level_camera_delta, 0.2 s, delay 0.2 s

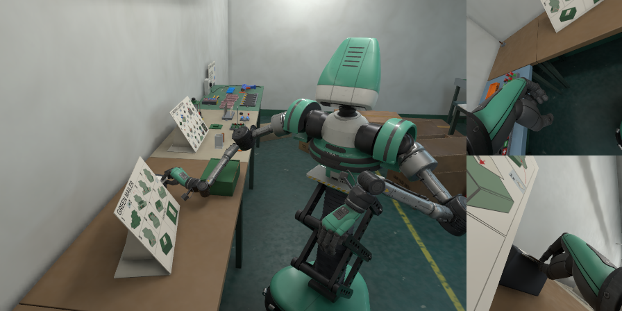R -338 742 1351, -78 47 42, -41 -88 23, 0, tips 15 41 124, 16 52 125, 6 44 70, -10 40 62, -21 39 56. L 298 640 763, 10 99 4, 95 -11 29, 31, tips 15 -24 124, 21 -69 125, 4 -70 125, -13 -70 121, -28 -72 109. Base. Camera 824, 0 41 91, 100 0 0

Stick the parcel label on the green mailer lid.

R497478501500500500500t502513495i503484493m500500495r500500496l500500497 L500500500500500500501t500500500i500500500m500500500l500500500 B500500500
